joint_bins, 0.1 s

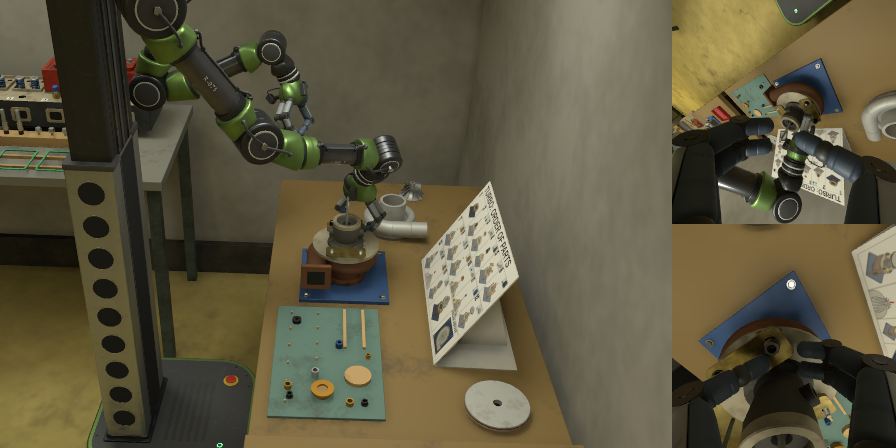R joints -24 28 52 28 -102 52, 527 22 122, 7 -4 -100, 88 -47 8, 26, tips 0 -22 130, 12 21 131, -12 21 131. L joints 0 -25 142 0 -88 -116, 351 141 322, 13 -58 -81, 60 69 -40, 21, tips 0 19 129, 12 -18 131, -12 -19 130. Torso joints 830. Base. Camera 425 -1662 1184, 2 85 -53, 100 0 4

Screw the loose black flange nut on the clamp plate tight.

127 129 127 128 129 128 53 128 128 128 128 128 128 128 128 128 128 128 128 128 128 128 42 128 128 128 128 128 128 128 128 128 128 128 128 128
